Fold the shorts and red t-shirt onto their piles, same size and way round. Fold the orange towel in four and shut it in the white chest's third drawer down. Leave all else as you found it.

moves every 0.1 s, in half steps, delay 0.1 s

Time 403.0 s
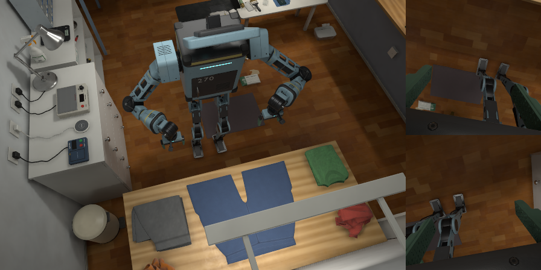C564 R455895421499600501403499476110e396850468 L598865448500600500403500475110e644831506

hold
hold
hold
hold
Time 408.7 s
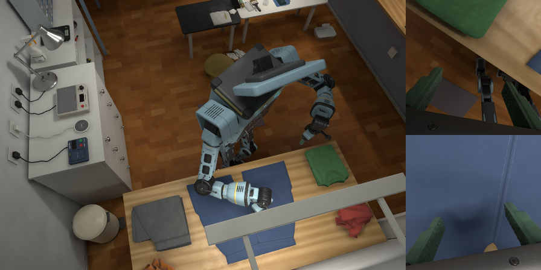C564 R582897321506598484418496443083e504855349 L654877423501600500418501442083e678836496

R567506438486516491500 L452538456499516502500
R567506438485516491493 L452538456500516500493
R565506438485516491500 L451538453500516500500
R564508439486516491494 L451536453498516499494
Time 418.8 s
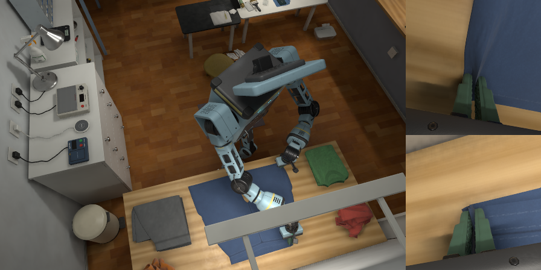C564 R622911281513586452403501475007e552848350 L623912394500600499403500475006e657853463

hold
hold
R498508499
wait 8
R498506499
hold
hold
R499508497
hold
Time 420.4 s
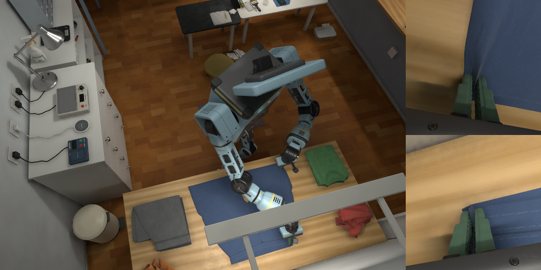C564 R622911281513586452403501475007e552848350 L623912394500600499403500475006e657853463

R498506499
hold
hold
R498508499
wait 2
R496500498 L501494503
R496490498501500503500 L499480502
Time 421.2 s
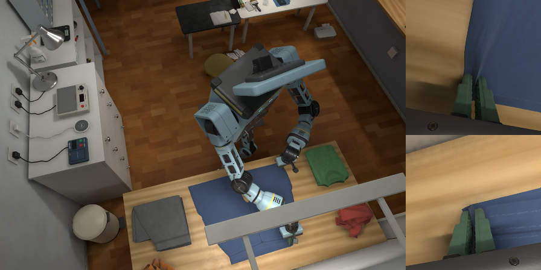C564 R622911281513586452403501475007e552848350 L623912394500600499403500475006e657853463

R496480498 L496468498
R496472498499498502500 L495460497500502500500
R494472499 L490456498
R495474497 L487454499502500501500
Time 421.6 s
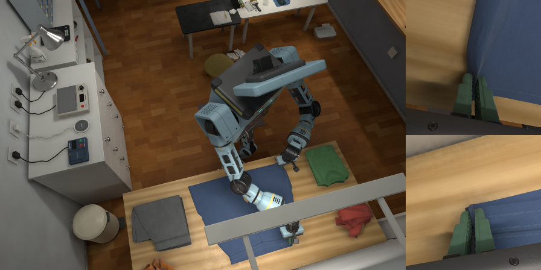C564 R621908281512587452403500475007e550848349 L622906394500600499403500475006e658852462

R495474497 L484452497
R492474498 L480452495
R490474498 L478454494
R490474498 L474454494e505476471
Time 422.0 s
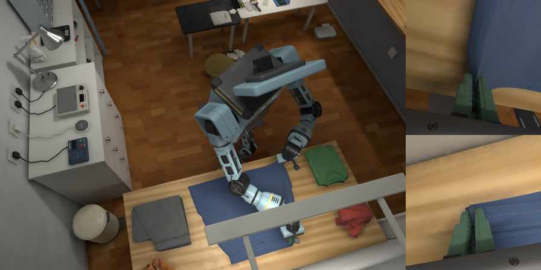C564 R620901281512587452403500475007e547848347 L619895393500600500403500475006e658850459

R492476498 L472456494e510464465
R490478498 L470458493e509460462
R490482498 L470464493e506464463
R490484498 L470466493e505464465
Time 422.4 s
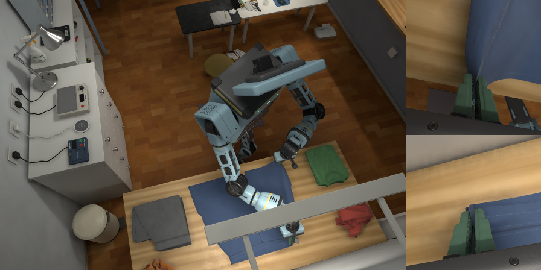C564 R618896281512587452403500475007e545848346 L613886392500600500403500475006e660843452

R493488497500500500495 L475472493e505464467
R493488497 L478478494e504464473
L487488499e502478486
hold
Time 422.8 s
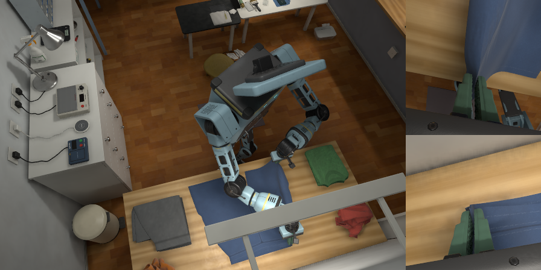C564 R616893280512587452403500475005e543848345 L608879390500600500403500475006e661835445

hold
hold
hold
hold
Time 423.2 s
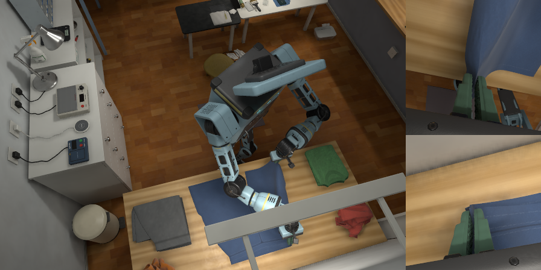C564 R616893280512587452403500475005e542848345 L607879390500600500403500475006e661834444

hold
hold
hold
hold
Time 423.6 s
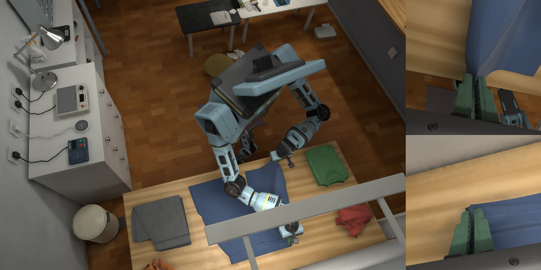C564 R616893280512587452403500475005e542848345 L607879390500600500403500475006e661834444

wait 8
B499499500
B497495500
B494490500
L496500498 B490484500
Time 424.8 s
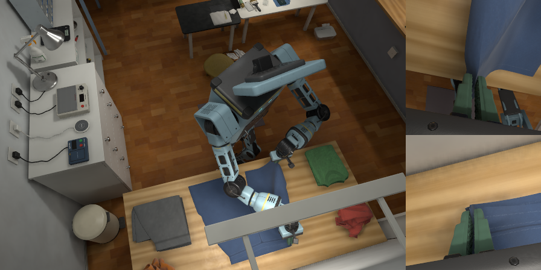C564 R615893280512587452403499475005e542848345 L607879390500600500403500475006e660834444

B487478500
B484472500
B481469500
B479467500
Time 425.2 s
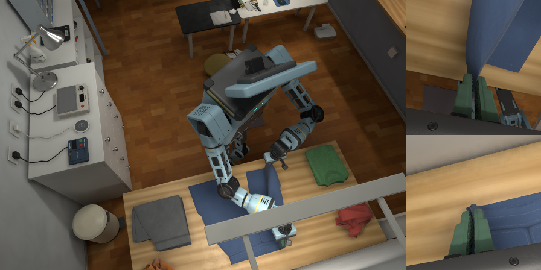C564 R605893277512587452403500475005e532848342 L596879387500600500403500475006e650834441

B479465500
B479465500
B479465500
B480467500
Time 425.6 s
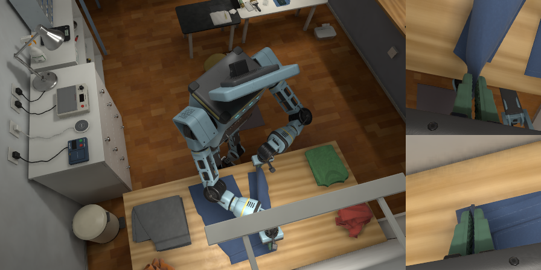C564 R588893273512587452403500475005e515848338 L579879383500600500403500475006e633834437

B482469500
B484473500
R503500499499500502500 B486478500
B490484500
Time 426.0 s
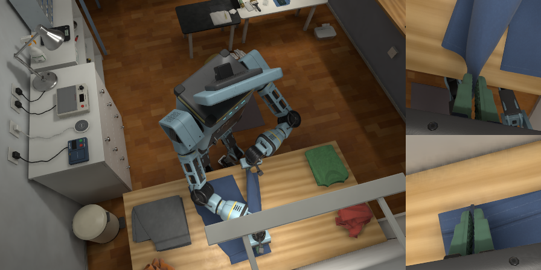C564 R573893269512587452403500475005e500848334 L564879379500600500403500475006e618834433

B494490500
R502500501 B497495500
hold
hold
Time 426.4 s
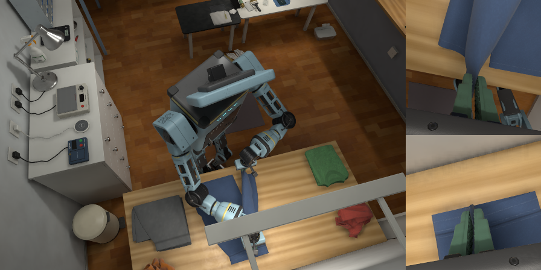C564 R567893268512587452403499475005e494848333 L558879378500600500403500475006e612834432

hold
hold
hold
hold
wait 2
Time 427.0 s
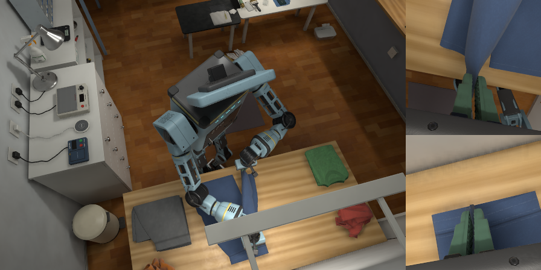C564 R567893268512587452403499475005e494848333 L558879378500600500403500475006e612834432

R502500501
R504500502 B499499500
R508500502 B498497500
R510500502 B497496500
R512500503 B496494500
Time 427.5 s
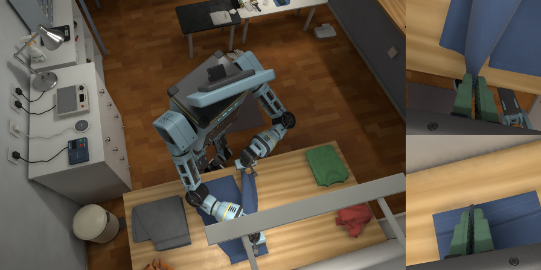C564 R568893268512587452403499475005e494848333 L558879378500600500403500475006e611835432

R516500503 B496492500
R520498505 B495491500
R523500507 B494490500
R525500507 B493489500
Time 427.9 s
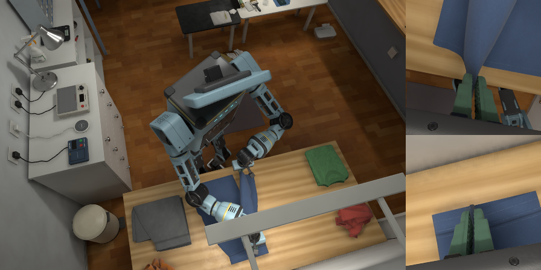C564 R567893268512587452403499475005e494847332 L554879376500600500403500475006e608834431

R528498506 B492488500
R528498506 B492488500
R530500507 B492487500
R533502509 B491486500
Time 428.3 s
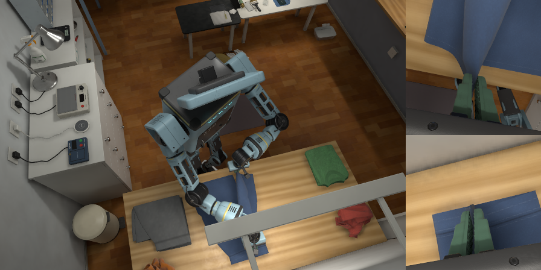C564 R567892268512587452403499475005e494845332 L548879375500600500403500475006e602834430

R532500506 B491486500
R530498507 B491486500
R532498508 B491487500
R532500508 B492487500
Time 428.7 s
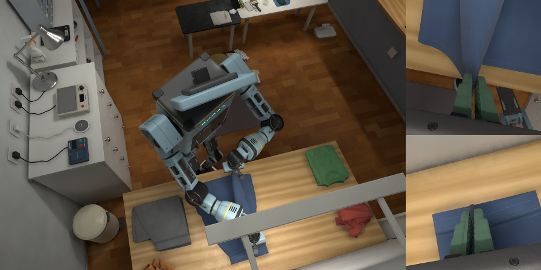C564 R567893268512587452403499475005e494841332 L541879374500600500403500475006e595834428

R532500508 B492487500
R528500506 B492488500
R525500507 B493489500
R525498507 B494490500
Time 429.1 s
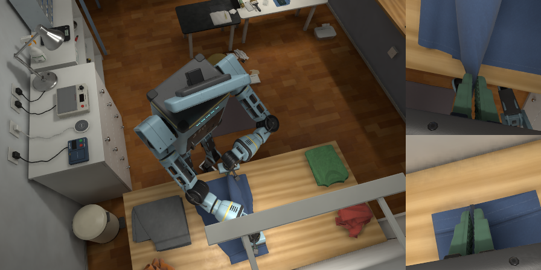C564 R567893268512587452403499475005e495837333 L534879372500600500403500475006e589834427

R522498506 B494491500
R518500504 B495492500
R512500503 B496494500
R512500503 B497495500
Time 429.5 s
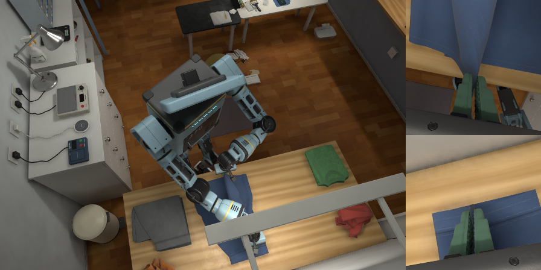C564 R567892268512587452403499475005e496832334 L530879371500600500403500475006e584834426

R508500502
R504500500 B499499500
hold
R502500501
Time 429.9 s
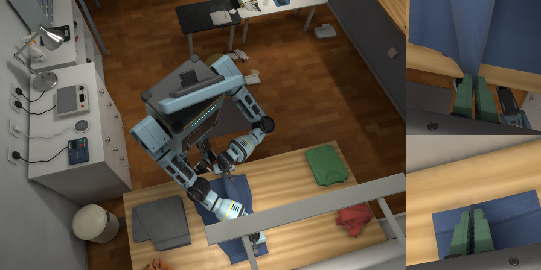C564 R567893268512587452403499475005e497830335 L529879371500600500403500475006e583834425

hold
hold
hold
hold
B498497500
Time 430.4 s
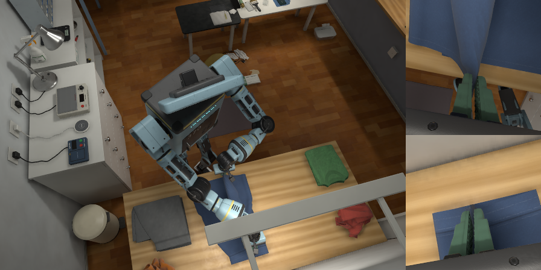C564 R567893268512587452403499475005e497830335 L529879371500600500403500475006e583834425

B493490500
B488483500
B485479500
B486480500
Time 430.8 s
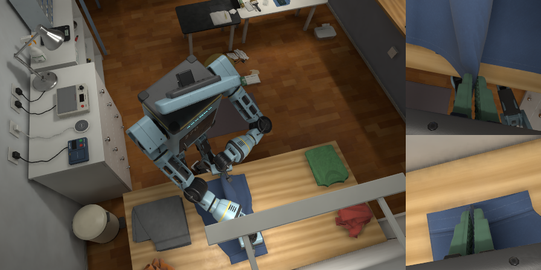C564 R562893267512587452403499475005e492830334 L523879370500600500403500475006e578835425

B491487500
hold
hold
hold
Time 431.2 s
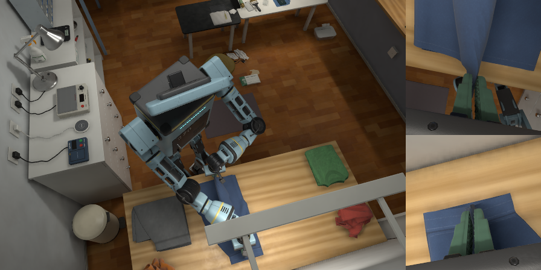C564 R555893266512587452403499475005e485830333 L517879369500600500403500475006e571834423

hold
hold
hold
hold
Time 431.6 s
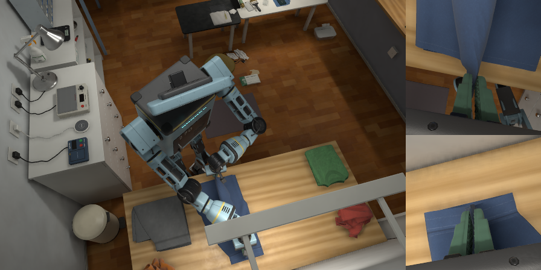C564 R556893266512587452403499475005e486830333 L518879369500600500403500475006e572834423

hold
hold
hold
hold
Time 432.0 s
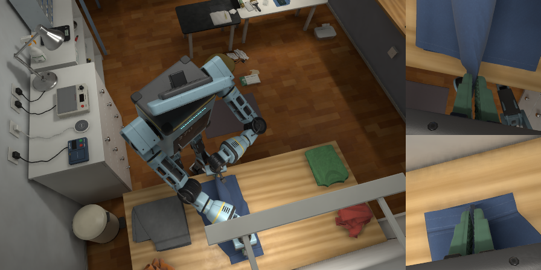C564 R556893266512587452403499475005e486830333 L518879369500600500403500475006e571834423

hold
R498504499 L493506497
R495508497 L485512491
R491512496 L477518487
R492514494 L476520486
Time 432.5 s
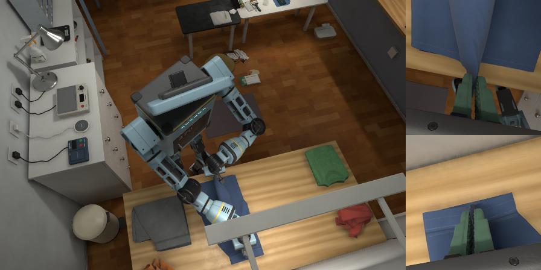C564 R555894266512587452403499475005e485830333 L516881368500600500403500475006e570835422

R493514497 L472522485
R493514497 L472524485
R491516496501500498500 L470526484
R489518495 L467530485
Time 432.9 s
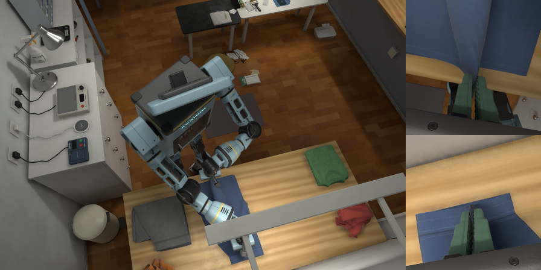C564 R554897265512587452403499475005e485831333 L510886364500600501403500475006e565837419

R491518496 L467532486
R491518496 L468532487
R492518498 L470534488
R490518498 L469536490
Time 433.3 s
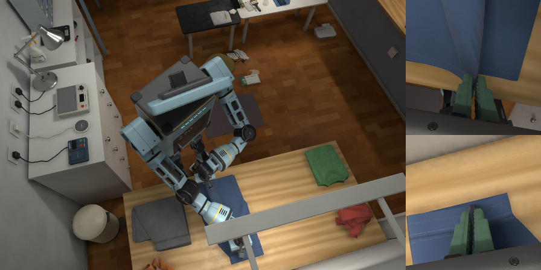C564 R552901264512587452403500475005e484832332 L503893361500600501403500475006e558840416

R490518498 L469536490
R493516497 L471534491
R495516497 L473534492
R494514499 L477534493
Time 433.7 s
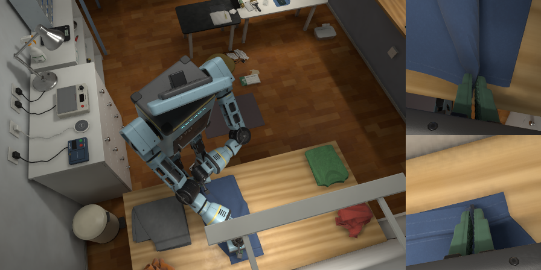C564 R550905264512587452403500475005e483833333 L496900359500600501403500475006e551843414

R494514499 L477532493
R495514497 L481530493498500499500
R496510498 L483526494
R497510501 L488522497
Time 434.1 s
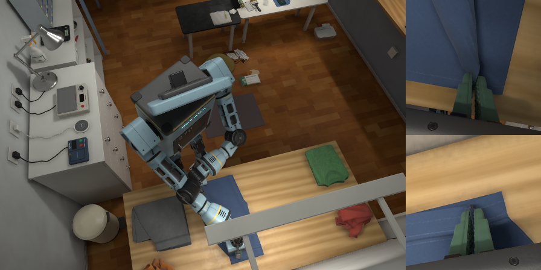C564 R549907263512587452403500475005e484832333 L492907358500600500403500475006e546846413

L492512498
L496504500
R500500500
hold
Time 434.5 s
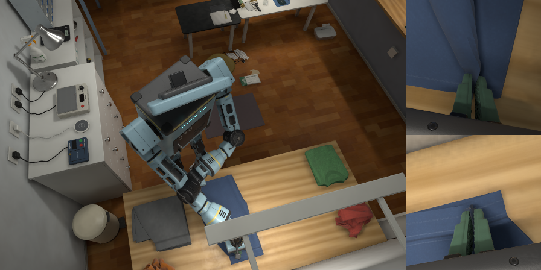C564 R548908263512587452403500475005e485832333 L491909358501600500403501475007e543846413

hold
R498500499500500500510 L498500499500500500506
R496498498500500500515 L498498499500500500514
R495496497 L496496498
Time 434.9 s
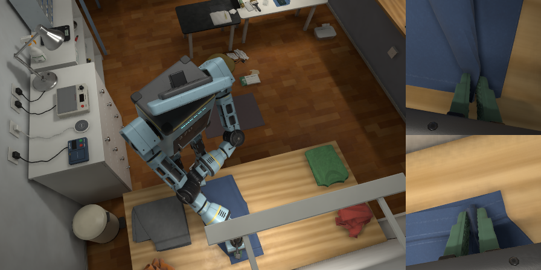C564 R548908263512587452403500475019e484833333 L490909358501600500403500475018e543847413

R495492497498500499512 L498492499499500502511
R495492497 L498492499e504492495
R494494499500500500508 L498494499502500501508
R496492498 L496494498
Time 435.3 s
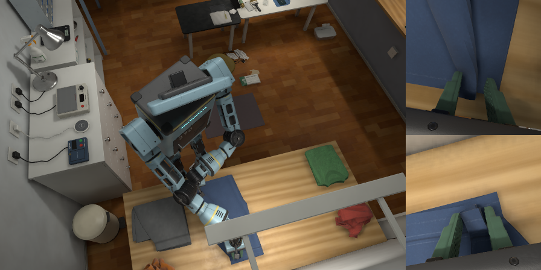C564 R547907263513586451403500475039e480836332 L490908357500600500403500475038e544846413

R496498498 L498496499500500500500
R498498499
hold
hold
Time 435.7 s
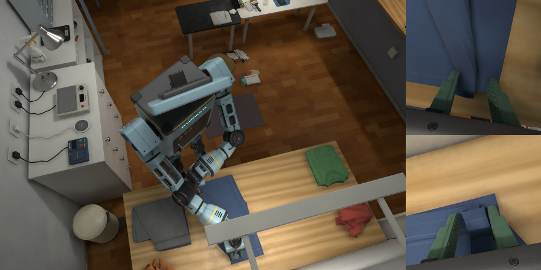C564 R546906263513587451403500475040e479837332 L489907357500600500403500475040e543845412

hold
R497494516503500504507 L504490491498500504505
R493486534506502507517 L511480485498500508512
R489486546508502511500 L520480481498500510500
R487490551512500512508 L528488478497500512505
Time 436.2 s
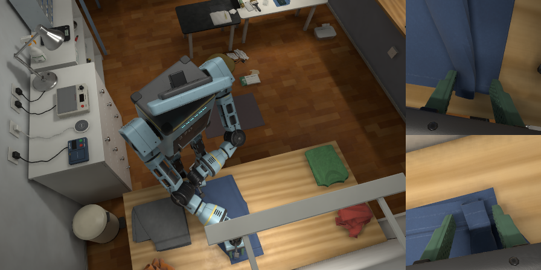C564 R546905266510588453403498475057e476840332 L490905356497600499403497475052e545845412

R486498558515500511500 L536496475497500512500
R485504555516502512505 L542502476496500514503
R488508549515502511500 L545506479497500512500
R490506540512500508500 L543510485498500510500
